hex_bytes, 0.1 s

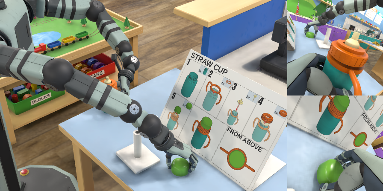R 116 884 884, 1 100 0, 100 -1 5, 52, tips 12 9 104, 18 74 105, 4 74 105, -10 69 102. L -134 853 1205, -77 38 -52, -56 0 83, 59, tips 12 -4 104, 17 -76 105, 3 -77 105, -11 -77 102. Base. Camera 902, 0 57 82, 100 0 0

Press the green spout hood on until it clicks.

7FF8027748008008008E98008008008008008007FF7F48098007F3800800800800800800800726800800800800800800800800800800800800800800800
